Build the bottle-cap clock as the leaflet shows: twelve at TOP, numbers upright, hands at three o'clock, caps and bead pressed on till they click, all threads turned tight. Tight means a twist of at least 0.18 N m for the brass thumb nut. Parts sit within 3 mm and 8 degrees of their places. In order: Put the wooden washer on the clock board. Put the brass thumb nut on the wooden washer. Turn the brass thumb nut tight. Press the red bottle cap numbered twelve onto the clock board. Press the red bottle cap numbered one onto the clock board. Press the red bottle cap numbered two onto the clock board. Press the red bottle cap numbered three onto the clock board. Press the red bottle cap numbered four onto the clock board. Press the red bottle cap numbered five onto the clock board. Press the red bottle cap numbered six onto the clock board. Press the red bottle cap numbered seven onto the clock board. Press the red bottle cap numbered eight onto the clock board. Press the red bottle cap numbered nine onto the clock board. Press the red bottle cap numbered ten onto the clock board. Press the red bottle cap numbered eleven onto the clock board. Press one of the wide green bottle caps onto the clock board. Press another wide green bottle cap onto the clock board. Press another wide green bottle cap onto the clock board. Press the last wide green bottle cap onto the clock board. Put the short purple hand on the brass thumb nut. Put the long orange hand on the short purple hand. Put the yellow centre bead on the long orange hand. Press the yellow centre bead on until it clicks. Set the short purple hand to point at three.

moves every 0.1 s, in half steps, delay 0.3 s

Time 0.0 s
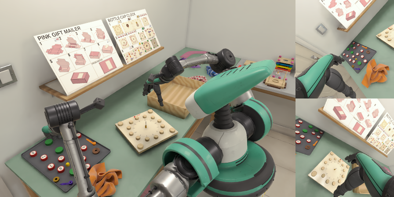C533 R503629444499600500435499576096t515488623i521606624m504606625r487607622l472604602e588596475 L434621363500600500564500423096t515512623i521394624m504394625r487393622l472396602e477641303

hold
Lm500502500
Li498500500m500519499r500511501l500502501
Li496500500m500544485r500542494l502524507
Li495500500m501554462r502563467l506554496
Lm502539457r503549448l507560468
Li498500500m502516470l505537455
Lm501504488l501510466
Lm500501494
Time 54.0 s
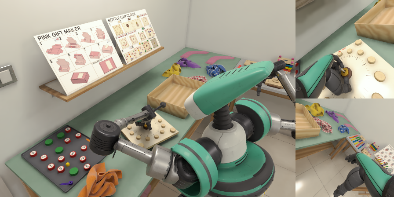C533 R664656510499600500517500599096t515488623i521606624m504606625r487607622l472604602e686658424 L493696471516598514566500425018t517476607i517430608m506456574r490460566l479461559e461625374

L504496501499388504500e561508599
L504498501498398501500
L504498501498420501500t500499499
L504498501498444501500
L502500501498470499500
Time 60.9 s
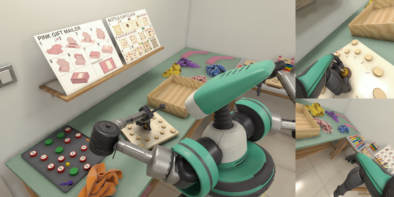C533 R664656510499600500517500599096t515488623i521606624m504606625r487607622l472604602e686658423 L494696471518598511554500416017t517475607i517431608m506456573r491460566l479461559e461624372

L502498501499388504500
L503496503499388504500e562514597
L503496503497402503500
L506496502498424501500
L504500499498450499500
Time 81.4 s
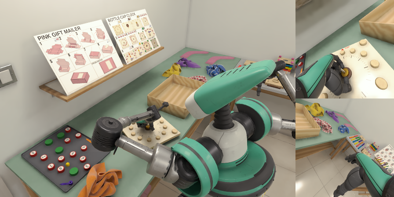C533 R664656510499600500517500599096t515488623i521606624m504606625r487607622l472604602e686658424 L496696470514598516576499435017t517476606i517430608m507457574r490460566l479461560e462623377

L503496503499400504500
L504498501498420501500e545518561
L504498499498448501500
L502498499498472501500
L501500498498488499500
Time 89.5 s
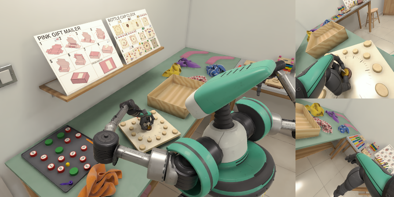C533 R664656510499600500517500599096t515488623i521606624m504606625r487607622l472604602e686658423 L496697469516598486434500425011t517472607i519436609m507457565r490460557l479459552e459641378

L500498500500516500500t502479489m500499499r500498499e506498516
L500498500500532500500
L499498502500540500500
L499498502500538500500
L500498500501522498500
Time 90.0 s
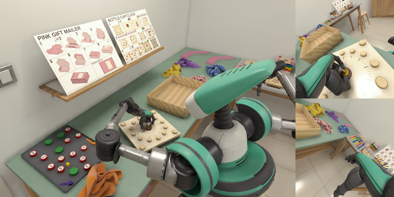C533 R664656510499600500517500599096t515488623i521606624m504606625r487607622l472604602e686658423 L496697469513598484424500435011t517472607i519436609m507455563r490458556l478458551e461642381

L500496500501508498500
L500496500500502500500
hold
L500498500500502500500
L500498500500516500500
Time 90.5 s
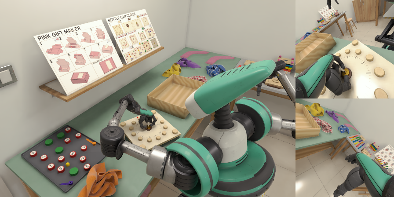C533 R664656510499600500517500599096t515488623i521606624m504606625r487607622l472604602e686658424 L496698469510598481412500453011t519472607i518436609m507455562r490457556l478458551e464644388

L501496498500532500500e516498530
L500496500500540500500
L500496500500538500500
L500496500502524501500
hold
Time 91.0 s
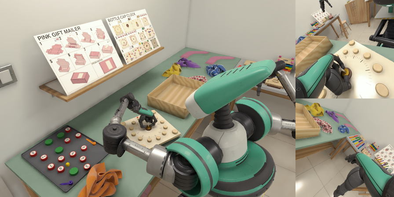C533 R664656511499600500517500599096t515488623i521606624m504606625r487607622l472604602e686658423 L496698469506598480406499467011t519472607i518436609m507455562r490457556l478458551e465644392

hold
L501496498498516499500
L502496499498532499500
L504496499500540500500e527496537
L502496499501538498500t497479487
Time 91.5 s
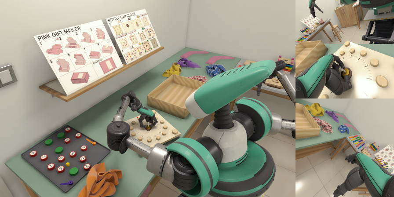C533 R664656510499600500517500599096t515488623i521606624m504606625r487607622l472604602e686658424 L496698469503598480402499482011t520472608i518436609m507455562r490457556l478458551e468644396

L502496499500526500500
L500496500
hold
hold
L500500500500500500500
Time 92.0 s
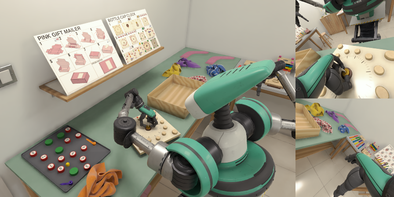C533 R664656511499600500517500599096t515488623i521606624m504606625r487607622l472604602e686658424 L496698469497598479400499510011t521472608i518436609m507455562r490457556l478458551e474645404

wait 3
Lt498482490i504519489
Lt498492496i502509496
Lt500501500i501500500
Li500499500
Lt500502500i500498500
Lt499503500i499498500
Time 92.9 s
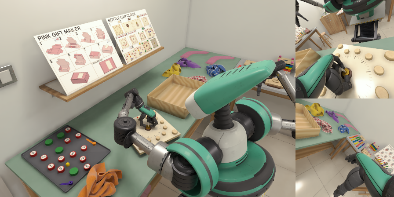C533 R664656510499600500517500599096t515488623i521606624m504606625r487607622l472604602e686658424 L496698469497598479400499509011t521472608i517436609m507455562r490457556l478458551e474645404

Lt499505500i500495500m500500501
Lt497505499i499494499m500501505r500502503l500502504
Lt497502499m500501506r500502507l500501503
L501498498t497499499i499499499m500500506r500502506l501502504
Lm500500506r500500502l501502503
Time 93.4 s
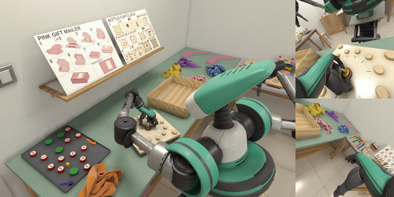C533 R664656510499600500517500599096t515488623i521606624m504606625r487607622l472604602e686658424 L496698469497598479400499510019t521477608i517431609m507455563r490457556l478458551e474645404

L500488500m500501505r500500502l501501503
L500476500501502498500r500500502
L500460500m500500502l500500502
L500444500r500500502
L495432496500488500500r500500502
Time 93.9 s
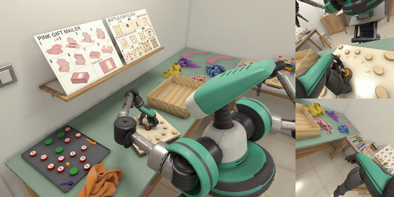C533 R664656510499600500517500599096t515488623i521606624m504606625r487607622l472604602e686658424 L496695469498598479401500510019t517477607i517429608m507457573r490460564l479461558e474644404

L486428490500472500500l500499501e475464464
L471434477502452499500e454464435
L456446466504436499500
L441466458504430501500
L437486453504428501500
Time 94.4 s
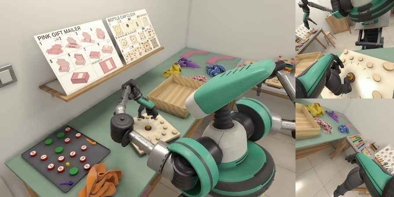C533 R664656511499600500517500599096t515488623i521606624m504606625r487607622l472604602e686658424 L495680468501598480400500497019t517477606i517429608m507456574r490460566l478461559e472638401

L435500452504428501500e462500373
L435510452504428501500e475498376
L437516453504428501500e486502382
L437516451503428503500e496504391
L437518451501428504500e504508399
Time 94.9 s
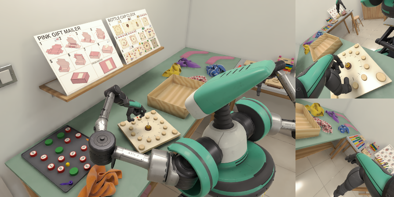C533 R664656510499600500517500599096t515488623i521606624m504606625r487607622l472604602e686658424 L479675456510599488423500436019t517477606i517429608m507456574r490460566l478461560e458635371

L436514455501428504500e511508403
L448512462501440502500e513506427
L464508473499456502500
L481502486499476502500
L493500494499490502500
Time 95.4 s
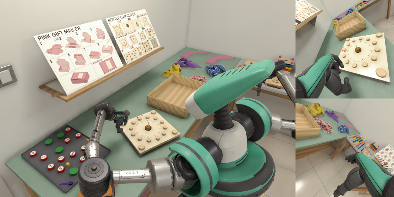C533 R664656510499600500517500599096t515488623i521606624m504606625r487607622l472604602e686658424 L462679444512599498479501402019t517477606i517429608m507456574r490460566l478461560e457636342

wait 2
L500500500
Lt500501503i500498504m499500503
Lt500509511i500488513m499497518
Lt501521517i502476517m498481539
Lt501530513i504473511m500449545
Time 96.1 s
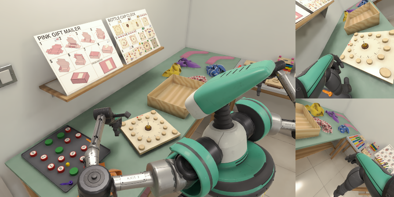C533 R664656510499600500517500599096t515488623i521606624m504606625r487607622l472604602e686658424 L458680441511599500495500400019t517477607i517429608m507456574r490460566l478461560e459637335

Lt500525505i505483503m501447531
Lt497513499i506491499m502462509
Lt497505499m501481500
hold
Li500498499m500496499
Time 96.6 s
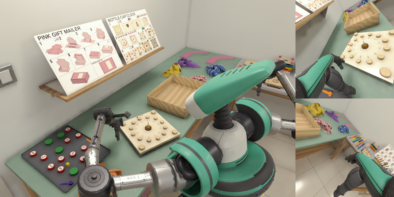C533 R664656510499600500517500599096t515488623i521606624m504606625r487607622l472604602e686658424 L458680441511599500495500400087t518507624i520398625m505412626r490460566l478461560e459637335

B501501500
B506505502
B515511504
B525517507
B531521509
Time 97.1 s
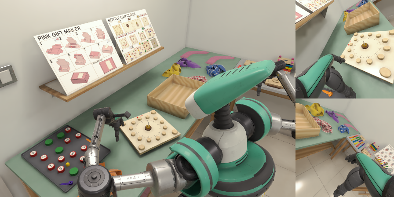C533 R664656510499600500517500599096t515488623i521606624m504606625r487607622l472604602e686658424 L458680441511599500495500400096t515512623i523398625m506394625r490460566l478461560e459637335

B535525510
B536526509
B535524509
B530521508
B523516506
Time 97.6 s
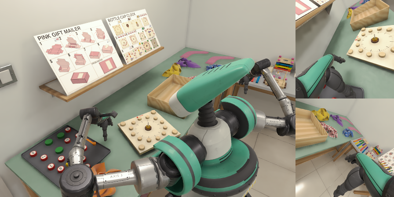C533 R644656517499600500514500599096t515488623i521606624m504606625r487607622l472604602e668658430 L441680442511599500497500400096t515512623i523398626m506394625r490460566l478461560e444637336

B514510504
hold
hold
hold
hold
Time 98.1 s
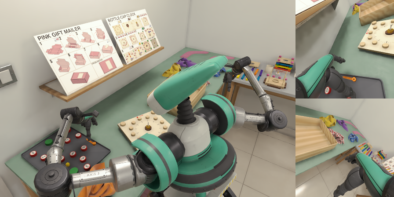C533 R623656522500600500512500599096t515488623i521606624m504606625r487607622l472604602e651658437 L422680443511599500500500400096t515512623i523398626m506394625r490460566l478461560e428637337

hold
hold
hold
hold
L491500493500484500500t500493501i501501500m500504500
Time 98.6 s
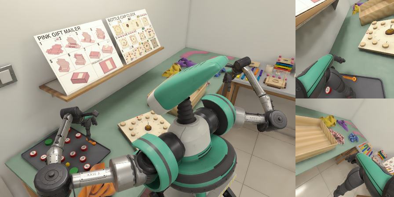C533 R623656522499600500512500599096t515488623i521606624m504606625r487607622l472604602e650658437 L422680442511599500500500400096t515512623i523398626m506394625r490460566l478461560e428637337

L482504484499468502500t500487501i501506499m500510500
L468508472499448504500t500485501i500508499m500513500
L457512463499434504500t500487500i500507499m500513500
L443516452497428503500t500488500i500508499m500512500
L429520442496426505500t500486500i500512500m500512500
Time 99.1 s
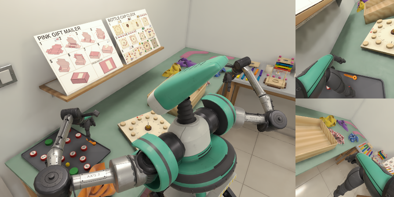C533 R624656522499600500512500599096t515488623i521606624m504606625r487607622l472604602e650658437 L420680441510599501512500401090t515505624i524402627m506398625r490460566l478461560e429637334

L420524438495426505500t500487500i500512500m500512500
L419524435495426505500t500495500i500513500m500512500
L422530438495426503500t500498500i500505500m500505500
L429534442493426502500t500498500i500505500m500504500
L444534455493428502500t500501500i500501500m500500501
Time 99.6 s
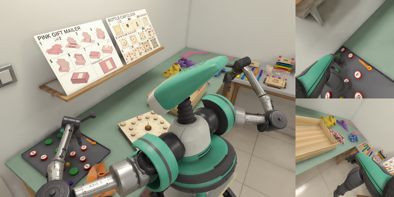C533 R624656522499600500512500599096t515488623i521606624m504606625r487607622l472604602e650658437 L404685427505600504570500428050t515483624i524419625m506419625r490460566l478461560e433641324

L461530470493434502500t500491498i500506499m500505499r500500499l501500499e482490532
L478526483493448502500t500498500i500501500m500501500r500501500l501500500e481486536
L490516493494464500500t500492499i500504500m500504499r500500499
L497512497496478501500t500503501i500498501m500499501r500500501
L500506500498490499500
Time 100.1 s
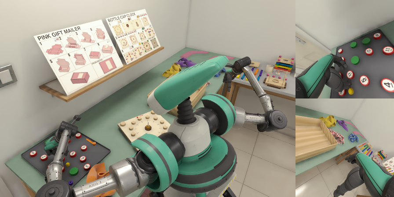C533 R624656522499600500512500599096t515488623i521606624m504606625r487607622l472604602e650658437 L387693414501600503599499486038t515480624i524427625m506427625r490460566l479461559e432641327

Li500498500
Lm500499500
hold
hold
L503504505499500502500
